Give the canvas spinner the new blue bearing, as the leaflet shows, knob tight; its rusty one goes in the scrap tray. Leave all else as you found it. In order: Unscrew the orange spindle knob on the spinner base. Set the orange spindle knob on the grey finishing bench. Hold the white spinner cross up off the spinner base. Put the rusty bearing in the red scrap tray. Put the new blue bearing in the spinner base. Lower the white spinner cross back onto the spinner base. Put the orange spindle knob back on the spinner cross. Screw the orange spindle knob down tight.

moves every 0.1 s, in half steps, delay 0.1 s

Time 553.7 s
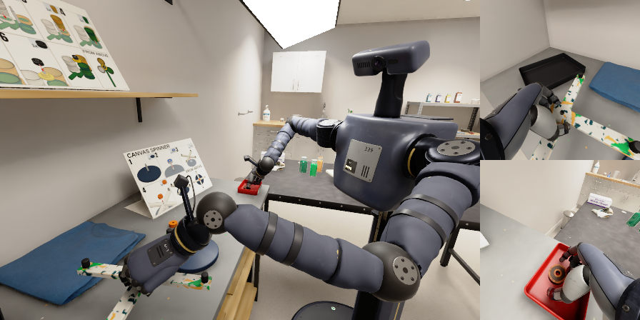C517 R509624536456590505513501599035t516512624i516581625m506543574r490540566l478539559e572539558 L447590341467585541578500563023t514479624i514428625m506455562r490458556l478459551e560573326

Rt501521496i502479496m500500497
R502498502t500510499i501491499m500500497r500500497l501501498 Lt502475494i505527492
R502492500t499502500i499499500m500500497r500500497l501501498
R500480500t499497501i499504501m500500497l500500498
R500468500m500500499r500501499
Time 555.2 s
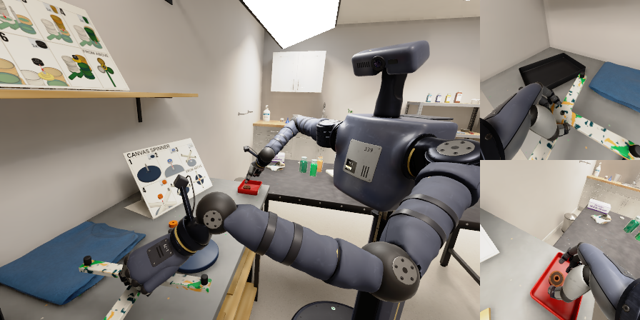C517 R507610533456590503508500600036t515512625i515582626m506543574r490540566l478539559e576538558 L447590341467585541578500563023t514480624i516429625m506455562r490458556l478459551e560573326

R446470434500478502500 Lt505475494
R440478429500476502500
R437486427500474502500
R437494425500474502500
R437502423500474502500
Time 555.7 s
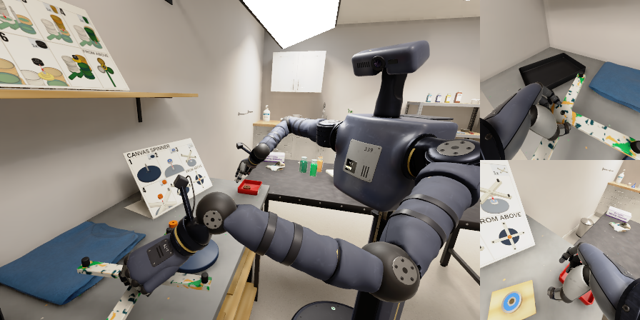C517 R491603514455589494487500599038t515511625i515583626m506543574r490540566l478539560e559540553 L447590341467585541578500563023t516480624i515429625m506455562r490458556l478459551e560573326

R442510429500476502500
R446516436498478502500
R460518451498482502500e456504474
R475512470500488502500e470500481
R489506485
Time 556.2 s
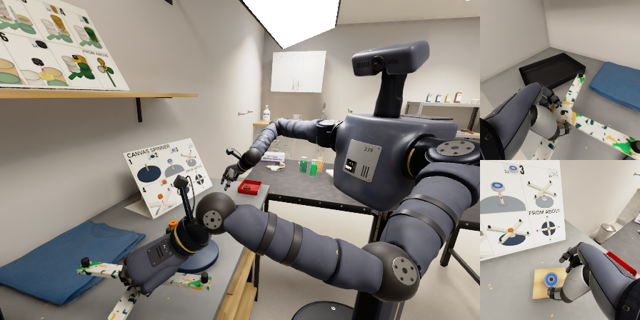C517 R477607497456589485467500594038t515511625i515583626m506543574r490540566l478539560e545541546 L447590341467585541578500563023t516480624i515429625m506455562r490458556l478459551e560573326

R497502494500498500500
hold
hold
hold
R499504506
R497510512
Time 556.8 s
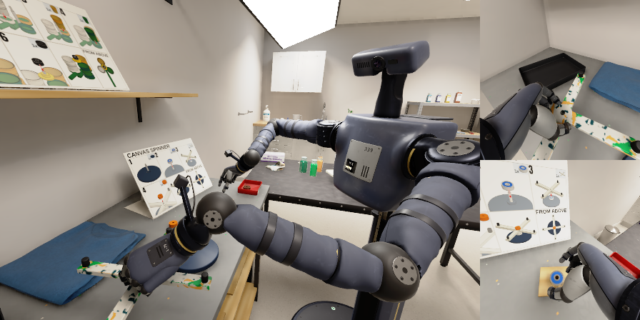C517 R476608496456589485466500594038t515511625i515583626m506543574r490540566l478539560e544542546 L447590341467585541578500563023t516480624i515429625m506455562r490458556l478459551e560573326

R497526516498500500500
R499540514
R499550510
R500550502t500504500i500496500
R500540500t500512500i500488500
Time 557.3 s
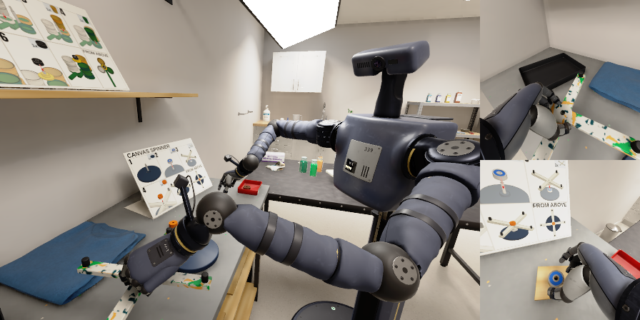C517 R476617499456588484466500594038t515511625i515583626m506543574r490540566l478539560e544544545 L447590341467585541578500563023t516480624i515429625m506455562r490458556l478459551e560573326

R502528500t500512500
R502516500t500507500
R502510500t501509498i501489498m500500499r500500499l501500499
Rt502524493i503475492m500500497r500500497l501500497
Rt503533488i505466487 Lt502475494
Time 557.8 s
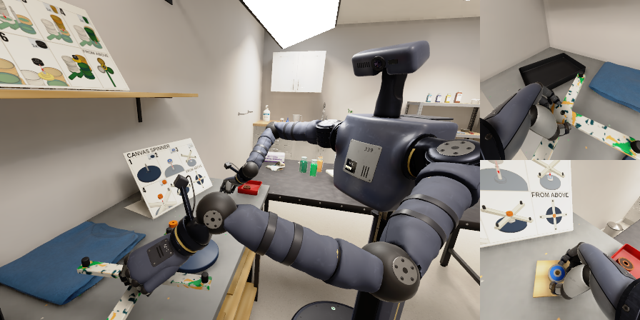C517 R476622499456588484466500594020t516522624i515571625m506543573r490540565l479539559e543546544 L447590341467585541578500563023t516480624i515429625m506455562r490458556l478459551e560573326

Rt502532489i504468488m500500497r500500497l501500497
Rm500500497r500500497l500500498
Rt501525492i504474492m500500497l500500498
Rt500518495i503481495m500500497r500500497l500500498
Rt500517496i503482496m500500497l500501498
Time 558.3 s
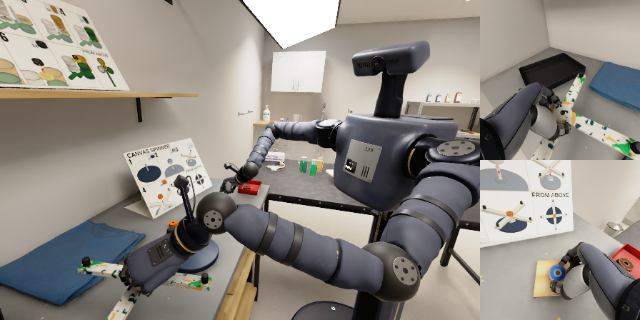C517 R476622499456588484466500594019t516523624i514571625m506544567r491540560l479539554e542546544 L447590341467585541578500563023t515480624i515429625m506455562r490458556l478459551e560573326

Rt500517496i503483496m500500497r499500497l500501498
Rt500516496m500500497l500501498
R500500500t500517496r500501498l500501498
R500494500t500519495i503480495m500501498
R500486502t500522494i503478494r500501499l500501499
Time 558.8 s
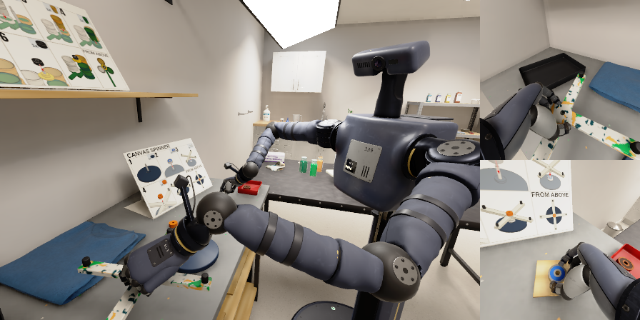C517 R476622499456588484466500594020t515523624i515571625m506544564r490541557l478541552e542546544 L447590341467585541578500563023t515480624i515429625m506455562r490458556l478459551e560573326

R500476500t500515497i502484497r500501499l500501499
R502470496t500509498i501490498m500501499
R501466488500498500500t501508499r500501499
R495462470500492500500t502510498r499501499e489486493
R492458451500488500500t502513498i502488497
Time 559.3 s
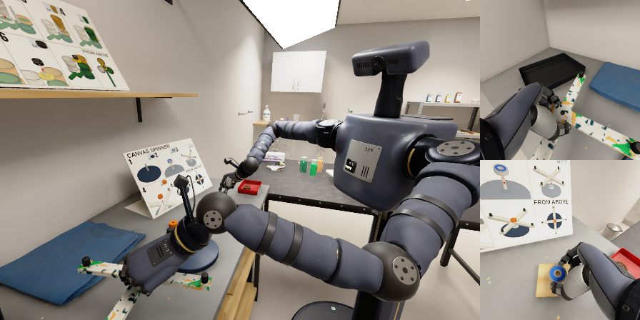C517 R475613495457588482463501593021t514521624i515570625m506545562r490542556l478542551e543543545 L447590341467585541578500563023t515480624i515429625m506455562r490458556l478459551e560572326

R488456429500484500500t502515497i502486497
R486458413500480500500t502518496i502484496r500501500
R484462405500478500500t502520495i502481495
R484468405500480500500t502521495e448494452
R482472403500480500500e445490445
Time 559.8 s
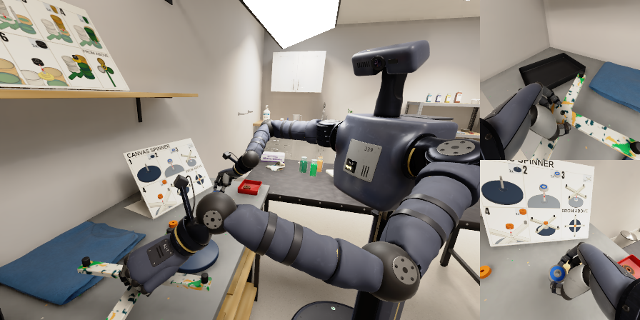C517 R471604471461589475447500585020t514522624i515570625m506545562r490543556l478542551e532542535 L447590341467585541578500563023t515480624i515429625m506455562r490458556l478459551e560573326

R483474401500478500500t502520495e449492442
R483478401500478500500t502519495e453496442
R483482401500480502500e454500438
R483486399498478502500t502518496i502482495e458498435
R483488397498478500500e462496435
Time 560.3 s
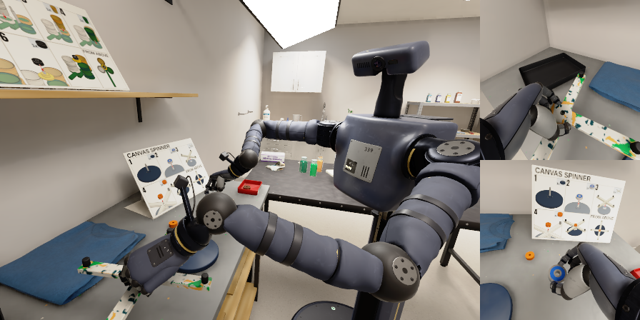C517 R467599443466588468431500572020t514522624i515570625m506545562r490543556l478542551e519541518 L447590341467585541578500563023t515480624i515429625m506455562r490458556l478459551e560572326

R483490399500480500500t502517496e464498431
R485494401500480500500i502483496e468500429
R483498401500478500500e471500426
R483500399498478500500
R484504405500480502500t502516496i503484496
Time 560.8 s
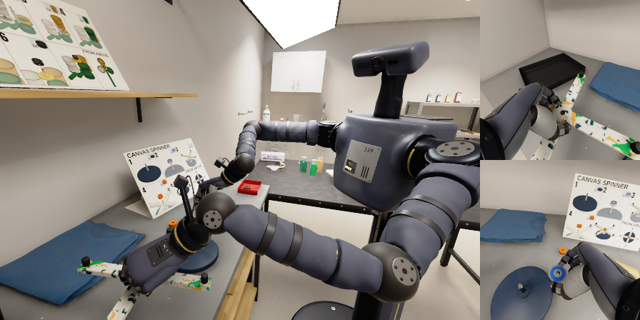C517 R462598415474589462418501558021t515522624i514571625m506545562r490543556l478542551e510541499 L447590341467585541578500563023t515480624i515429625m506455562r490458556l478459551e559573326

R484504413500482502500
R490508437498486500500t502515497i503485496e492506453
R495506460498492500500t501516497i502484496e495500468
R498500482t501517496i502483496
R502500496500498500500t502519495i502482495
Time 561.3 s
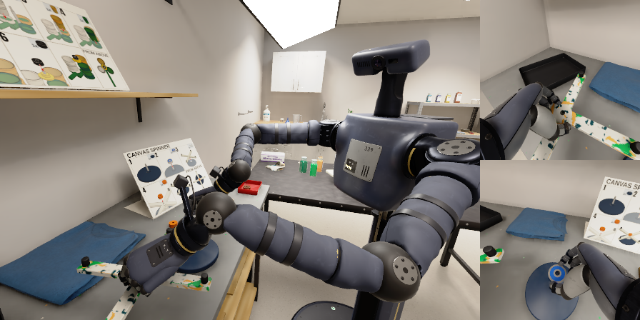C517 R461600403477589460414500550021t515522624i515570625m506545562r490543556l478542551e508542487 L447591341468585541578499563023t515480624i515429625m506455562r490458556l478459551e560573326

hold
R500500502t502518496
Rt502517496i502483496
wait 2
R500502500
R500508500
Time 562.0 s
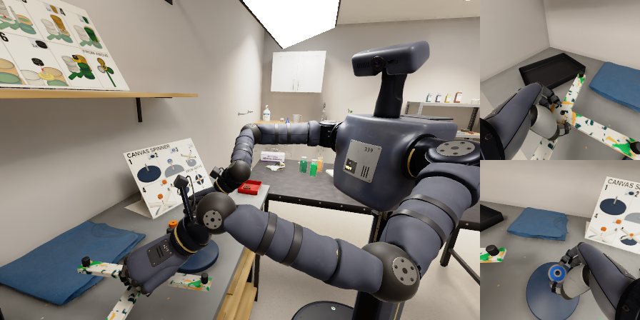C517 R460600403477589459413500550020t515523624i515571625m506545562r490543556l478542551e508542487 L447590341467585541578500563023t515480624i515429625m506455562r490458556l478459551e560573326

R500514500t501516497i502484496
R500516502
R500516502
R502514502t502515496
R502510500i502485496
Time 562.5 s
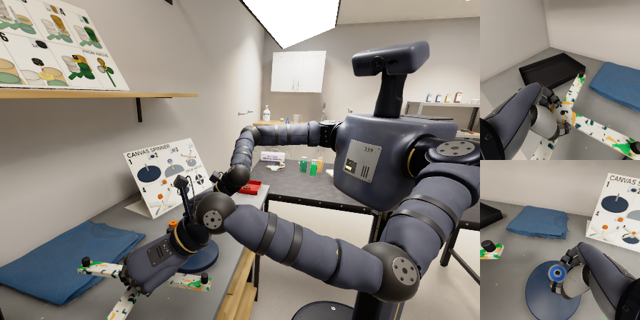C517 R460604403477589459413501550021t515522624i515571625m506545562r490543556l478542551e508545487 L447590341467585541578500563023t515480624i515429625m506455562r490458556l478459551e560573326

R500506500t502514497i502486497
R500504500t501515496i502485496
Rt501518495i502482495
Rt502519495
Rt502520495i502480494
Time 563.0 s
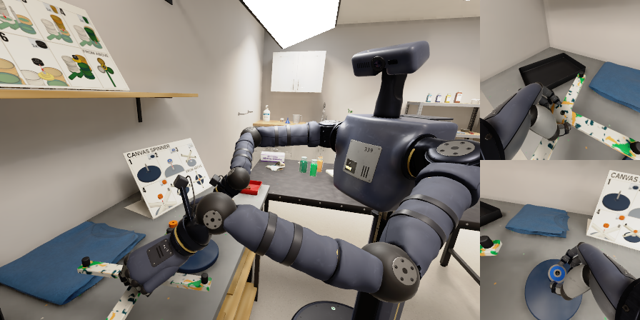C517 R460606403477589459413500550020t515522624i515570625m506545562r490543556l478542551e508545486 L447590341467585541578500563023t515480624i515429625m506455562r490458556l478459551e560573326

Rt502521495
R502502500
R502508502
R500520502
R500528500t501519495i503481495
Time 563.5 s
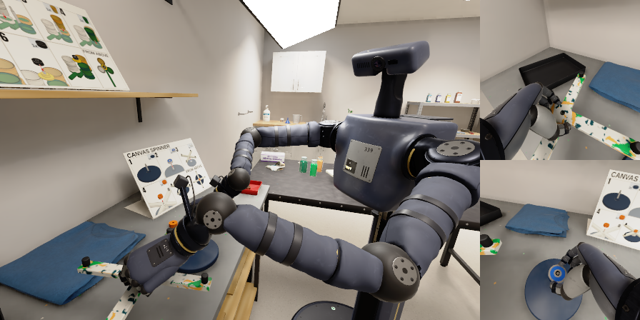C517 R460607403477589459413500550020t515522624i514570625m506545562r490543556l478542551e509547486 L447590341467585541578500563023t515480624i515429625m506455562r490458556l478459551e560573326

R502532500e501514494
R502532500e501512494
R500526500t502518496i503482496e502512496
R500518500e502512498
R502510500i503482495e500504496
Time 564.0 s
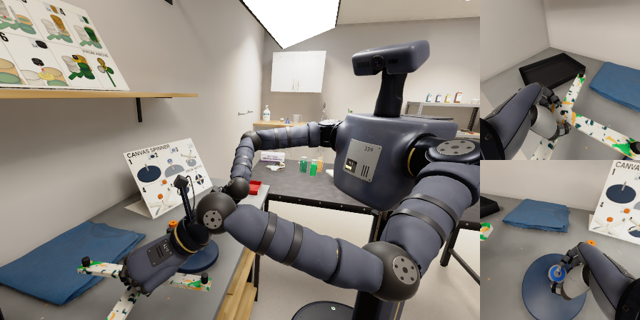C517 R460615403477589460413500550020t515522624i515570625m506545562r490543556l478542551e509551485 L447590341467585541578500563023t515480624i515429625m506455562r490458556l478459551e560572326

R502506500t501513498i502487497
Rt500505499i500496499
Rt500499500i500501500
Rt500498500i500502500
Rt500497500i500503500
Rt500496500i500504500
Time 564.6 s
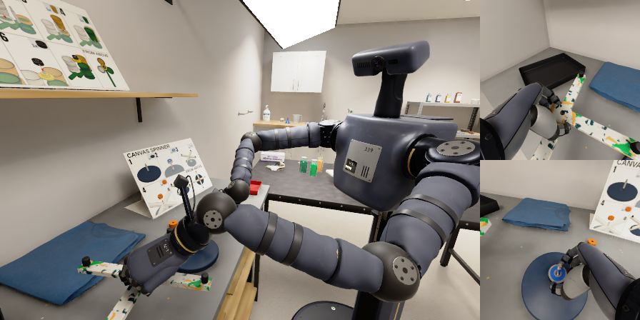C517 R460616402477588459413500550024t515520624i515573625m506545562r490543556l478542551e509551485 L447590341467585541578500563023t515480624i515429625m506455562r490458556l478459551e560573326

Rt500494500i500507500m500499505r500498503l500498503
Rm500498507r500497504l500499503
Ri500503500m500499508r500499505l501498506
Rm500500506r500499503l501500504
Rm500500505l500500503
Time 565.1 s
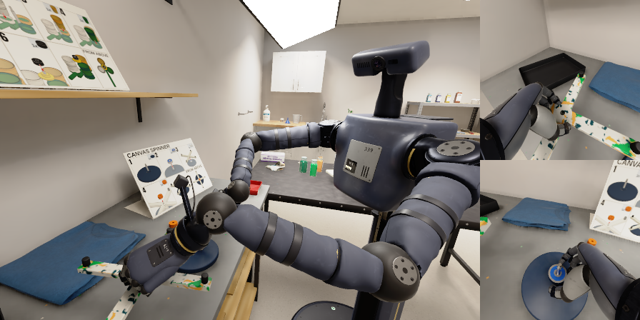C517 R460616402477589459413500550032t515514624i515580625m506544571r490541561l478540556e509551485 L447590341467585541578500563023t515480624i515429625m506455562r490458556l478459551e560573326

Rr500500502l500500502
Rr500500502
Rr500500502
Rr500500502l500500501
Rr500500502
R500496502r500500502l501499501
R500490502
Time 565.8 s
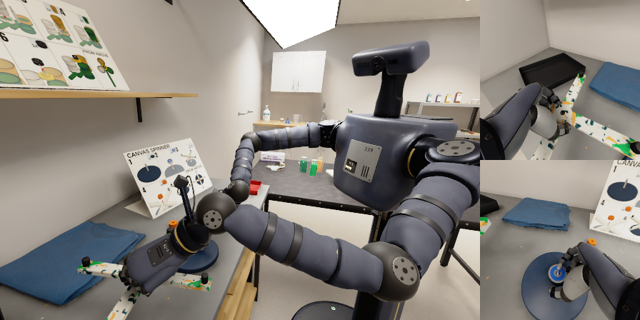C517 R460616403477589459413500550033t515514624i515580625m506543574r490540565l478540559e509550485 L447590341467585541578500563023t515480624i515429625m506455562r490458556l478459551e560573326

R500474500
R502460500
R502448500
R502442500
R500446500e499470506
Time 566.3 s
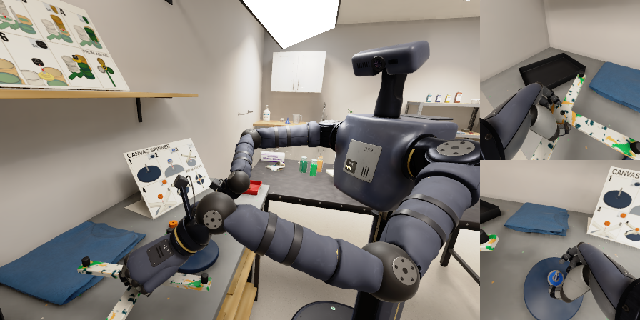C517 R460604402477588459413500550033t515514624i515580625m506543574r490540566l479539559e508546487 L447590341467585541578500563023t515480624i515429625m506455562r490458556l478459551e560573326

R498456502e499470506
R495466508502492502500
R491474517506484501500
R482480528510476501500
R477488536510470501500
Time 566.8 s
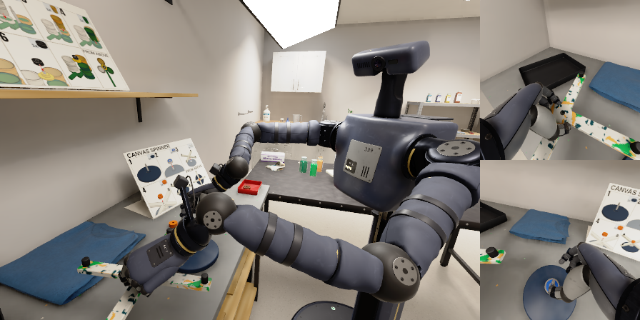C517 R457597407482590461407497538033t515514624i515580625m506543574r490540566l479539559e509540492 L447590341467585541578500563023t515480624i515429625m506455562r490458556l478459551e560573326

R475492538512466503500
R475492538512466503500 L502498502
R475496538512466503500e512482541 L503500514e500500500
R475500538512466503500 L509500531500502500500e501508506
R475502538512466503500 L513502561500506500500e501516514
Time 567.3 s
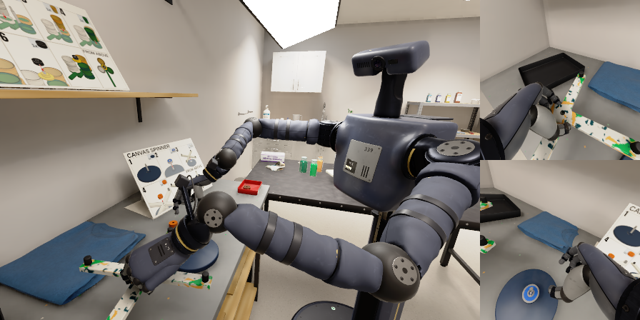C517 R451596416490594467401492509033t515514624i515580625m506543574r490540566l479539559e512536503 L448590344468585541578500562023t515480624i515429625m506455562r490458556l478459551e560573327

R475504540512466503500 L519504585498508500500
R475506540512466503500 L521506599498510498500
R475510538512464503500 L523506600500510498500
R475514538512464503500 L523508600500508498500t504475494i503524492
R477514536514464503500 L523508598500508500500
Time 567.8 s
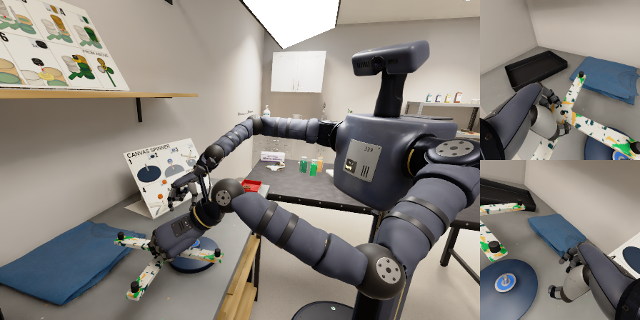C517 R444599428497597477404491472033t515514624i515580625m506543574r490540566l479539559e514534509 L454593372472586543583500556023t516480624i515429625m506455562r490458556l478459551e559579334

R477516536514466503500 L521508599500510500500
R477516534512466503500 L521510599498510498500e489508535
R479520534512466503500 L523512598498510498500e489508537
R479524532512464503500 L520512593500508500500e491510539
R481526530514464503500 L516512569500506500500
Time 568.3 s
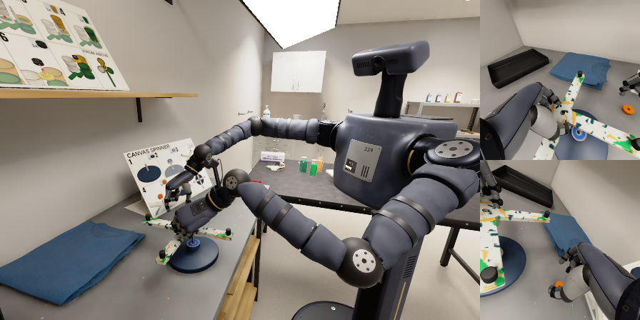C517 R438604437500599487416493446033t515514624i515580625m506543574r490540566l479539559e514537510 L459596396476587544587500549023t517480624i515429625m506455562r490458556l478459551e556582344

R482528528514466503500 L510508541500504500500t502474493i504525492
R484528525512466503500 L506504518
R486528523512468503500 L503500506
R489522517508476503500
R493514511504484502500 Lt502473493i503526491
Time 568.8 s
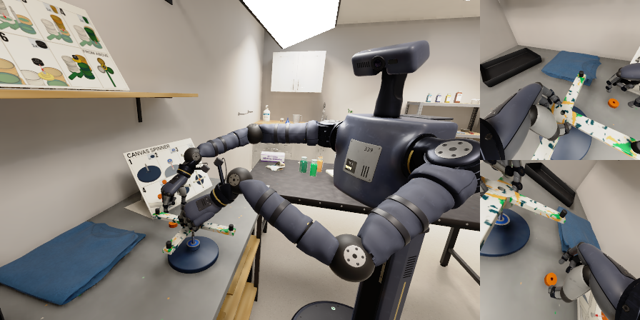C517 R434611443500600498435499424033t515514624i515580625m506543574r490540566l479539559e513545506 L460597401476587544588500548023t516480624i516429625m506455562r490458556l478459551e556583347

R498506504502492502500
R500502502
R500500500502500500500
hold
hold
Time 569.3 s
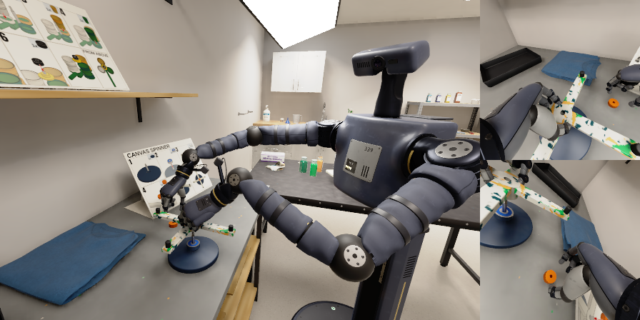C517 R433612444500600500438500421033t515514624i515580625m506543574r490540566l479539559e513547504 L460597401476587544588500548023t515480624i517429625m506455562r490458556l478459551e556583347

hold
R502498502t500499500i501501500m500500501
Rt500494501i502508501m499501512
Rt500485501i505516501m498514535
Rt501478499i505522499m499537546
Rt501481498i506515499m501557537
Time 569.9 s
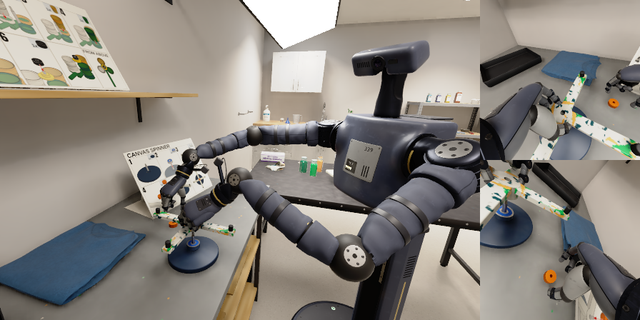C517 R434612444500600500438500422062t515500625i519596626m505556610r490540566l479539559e513546505 L460597401476587544588500548023t515480624i517429625m506455562r490458556l478459551e556583347

Ri505510498m502542517 Lt504473493i502526491
Rt500495499i503504499m501527502
Rm500512498
Rm500507499
Rt500508501i500491501m500490500 L502500500498500498500
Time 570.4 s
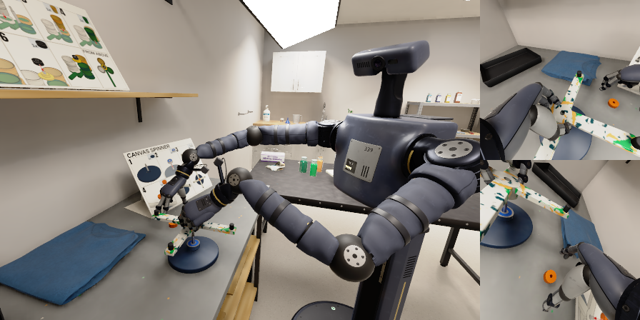C517 R434612444500600500438500422096t515488623i524606624m506605625r490540566l479539559e513546505 L460597401476587544588500548023t517480624i514429625m506455562r490458556l478459551e556583347

R500500500t500511501i500488501 L502504500t502475493i504524492
R500502500t500515501i500487500m500488500 L500510500498500496500
Rt500513500i500489500m500489500 L500516498498500496500
R500502500t500513500i500488500m500488500 L500516498498500496500
R500502500t500507500i500494500m500492500 L502516500
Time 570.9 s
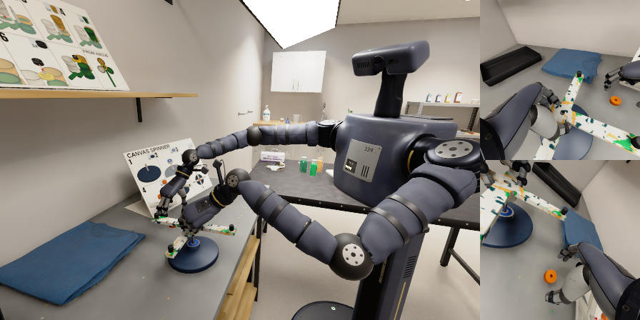C517 R433613444500600500438500422064t515507624i524586626m506586626r490540566l479539559e513547504 L460601401479588542588498548023t517480624i514429625m506455562r490458556l478459551e555583348

R502502500t500512500i500495500m500496499r500500499l500500499 L502512500
Rt500502500i500497500m500497500r500500501l500500501 L500508500t501475494i504525492
R502502500t500507499i500495499m500495499r500500499l500500499 L500502500
Rt501520497i499488499m500487498r500501498l500500498
R500502500t500505500i500497500m500498500r500501500l500500499
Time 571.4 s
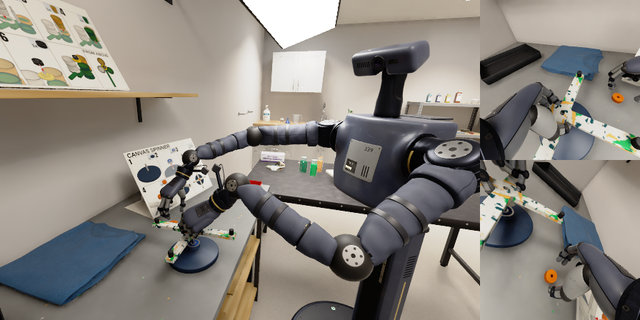C517 R434613444500600500438500422047t515517624i523579625m506579625r490540565l479539559e513547504 L460603401480588542588498548023t516480624i514429625m506455562r490458556l478459551e556584348

R500500500t500494501i500502501m500503501r500500501l500500501
hold
Lt501476494i504524493
hold
R500504500 L500500500
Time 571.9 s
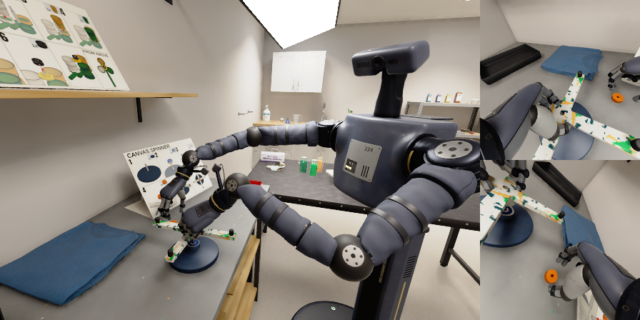C517 R434614444500600500438500422049t515515625i523579626m506579625r490540566l478539559e513547504 L460603401480588542588498548023t515480624i514429625m506455562r490458556l478459551e556584348

R496512500 L500506500
R494526501 L502516500
R494538499e496518482 L502524500
R494542499t500510500i500491500m500492500e498518480 L502528498
R496534500t500513500i500487500m500488500 L502524498
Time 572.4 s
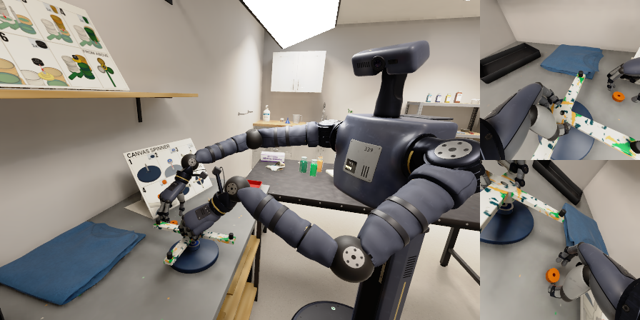C517 R432621444500600500438500422046t515516625i523577626m506578625r490540566l478539559e512551501 L460608401480588542588498548023t515480624i515429625m506455562r490458556l478459551e557586349

R502522500t500512500i500488500m500488500 L502516500
R502512500t500506499i500496499m500497499 L502510500
Rt501517495i499492497m500493497r500500498l500500498 L502506500t501488498i502513497
Rt502527490i499487496m500488495r500500497l501500497 Lt500501500i500501500
Rt503528489i498486495m500487495 Lt500502500i500499500
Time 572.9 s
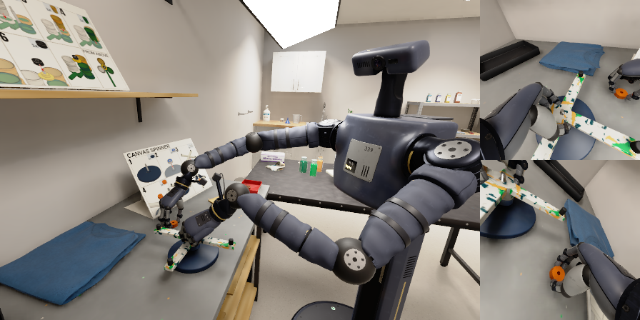C517 R432624444500600500438500422024t515528624i524567625m506568625r490540564l479539558e512553499 L460610401479588542588498548025t515481624i515428625m506455562r490458556l478459551e558587349

Rt503528490i498486496m499486495r500500497l501501497 Lt500502500i500497500
R500502500i498485496m499485495r500500497 Lt500503500i500497500
Rt503526490i498486496m499486495l500500498 Lt500506500i500494500m500501503r500501502l500501501
Rt502524491i498487496m500488495r500500497l500500498 Li500494500m500501507r500503503l500501504
Rt502521493i498489497m500489497l500500498 Lt500502500i500496500m500502507r500502506l500501503
